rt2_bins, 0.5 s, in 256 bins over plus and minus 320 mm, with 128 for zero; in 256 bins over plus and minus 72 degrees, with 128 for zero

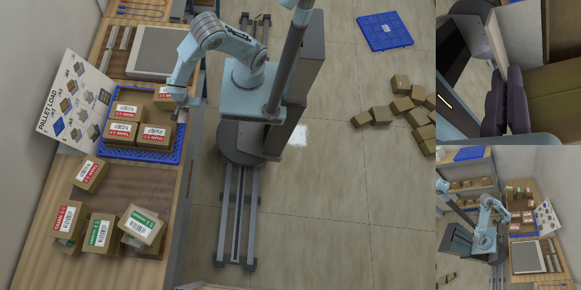R 339 220 115, -10 0 -99, 99 -2 -10, 2. Base. Camera 122 922 1391, 3 -39 -92, -99 -10 0

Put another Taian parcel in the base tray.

0 122 128 130 128 148 128 255 128 128 128
